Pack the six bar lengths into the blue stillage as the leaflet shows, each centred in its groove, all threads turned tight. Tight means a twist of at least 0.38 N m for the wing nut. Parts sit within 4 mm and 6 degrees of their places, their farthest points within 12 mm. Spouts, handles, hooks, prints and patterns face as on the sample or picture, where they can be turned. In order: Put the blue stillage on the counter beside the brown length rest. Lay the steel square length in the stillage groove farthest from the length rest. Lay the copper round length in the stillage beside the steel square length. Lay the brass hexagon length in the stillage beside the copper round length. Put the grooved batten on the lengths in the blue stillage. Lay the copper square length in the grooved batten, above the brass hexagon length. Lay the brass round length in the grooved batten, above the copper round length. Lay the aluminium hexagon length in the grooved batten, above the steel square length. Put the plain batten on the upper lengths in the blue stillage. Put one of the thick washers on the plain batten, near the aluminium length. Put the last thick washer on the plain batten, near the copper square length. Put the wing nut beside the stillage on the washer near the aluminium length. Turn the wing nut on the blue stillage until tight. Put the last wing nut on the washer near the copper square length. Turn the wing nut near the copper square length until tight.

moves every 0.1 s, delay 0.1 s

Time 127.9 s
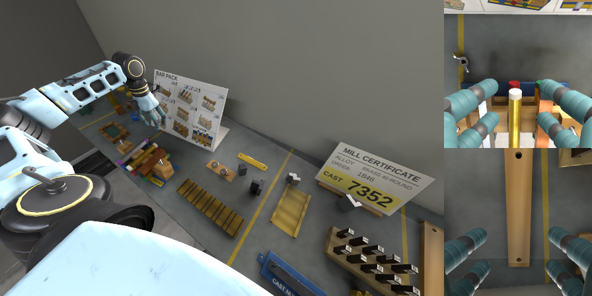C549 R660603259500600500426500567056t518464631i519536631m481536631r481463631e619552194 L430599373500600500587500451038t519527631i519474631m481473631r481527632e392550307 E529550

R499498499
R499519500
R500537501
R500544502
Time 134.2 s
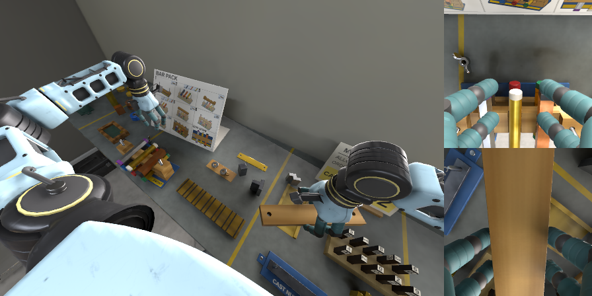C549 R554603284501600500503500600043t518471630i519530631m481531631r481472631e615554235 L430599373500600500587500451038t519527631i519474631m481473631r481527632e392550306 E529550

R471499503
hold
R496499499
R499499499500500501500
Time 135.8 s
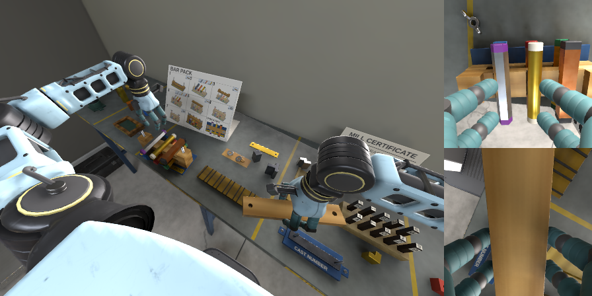C549 R546602286500600501511499599043t518471630i519530631m481531631r481472631e612555247 L431599374501600501587500451038t519527631i519474631m481473631r481527632e395550308 E529550

R503501502 B501510497
B500517495
B499523493
B498528491
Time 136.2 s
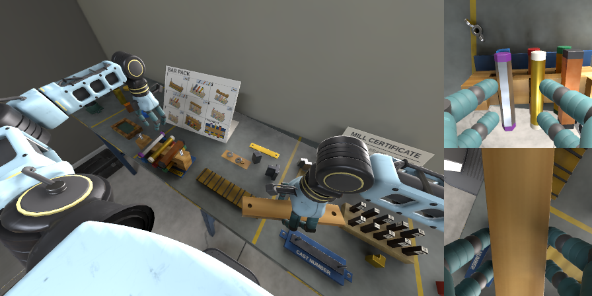C549 R544602285500600500511500599043t518471630i519530631m481531631r481472631e609555246 L430599373500600500587501451038t519527631i519474631m481473631r481527632e392550305 E529550

B498533490
B499538488
B499543487
B499547485
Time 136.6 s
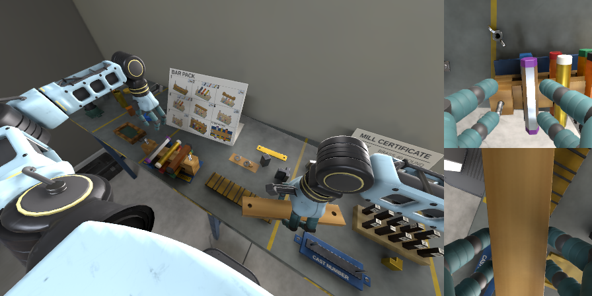C549 R544602286500600500511500599043t518471630i519530631m481531631r481472631e611555246 L430599373500600500587500451038t519527631i519474631m481473631r481527632e394550305 E529550

B498551484
B498555483
B498558483
B499561482
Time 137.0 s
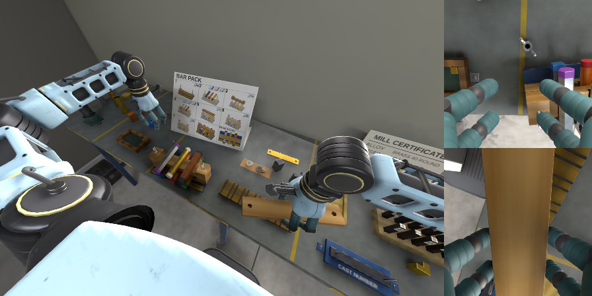C549 R544602286500600500511500599043t518471630i519530631m481531631r481472631e612555245 L430599373500600500587500451038t519527631i519474631m481473631r481527632e394550304 E529550

B499563480
B499565479
B498566479
B498568480
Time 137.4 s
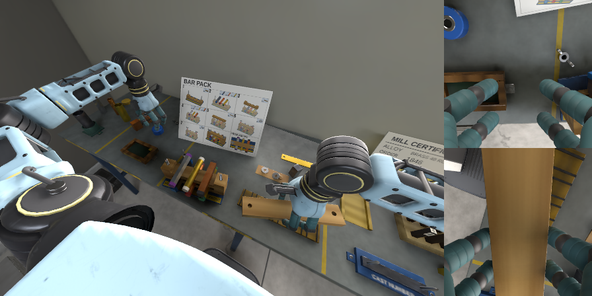C549 R545602286500600500511500599043t518471630i519530631m481531631r481472631e613555245 L430599373500600500587500451038t519527631i519474631m481473631r481527632e395550304 E529550

Rt500531488i501452474m501452474 B498568479
B499568479
B499567479
B498566480
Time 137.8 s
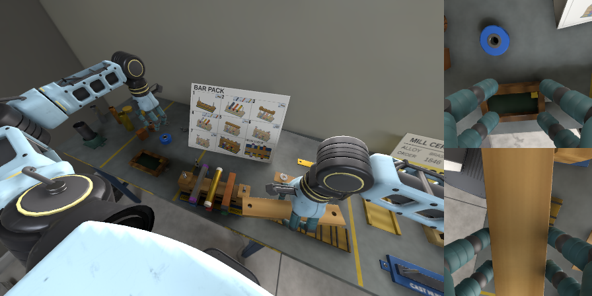C549 R545602286500600500511500599043t518471630i519530631m481531631r481471631e613555245 L430599373500600500587500451038t519527631i519474631m481473631r481527632e395550304 E529550

B498565480
B498563480
B499560481
B499557482
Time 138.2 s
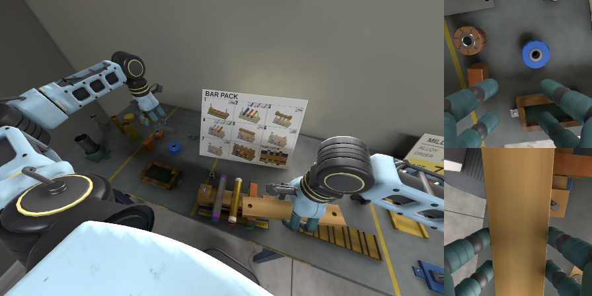C549 R545602285500600500511500599043t518471630i519530631m481531631r481471631e613555245 L430599373500600500587500451038t519527631i519474631m481473631r481527632e395550304 E529550

B499554484
B498551485
B498546486
B499542487
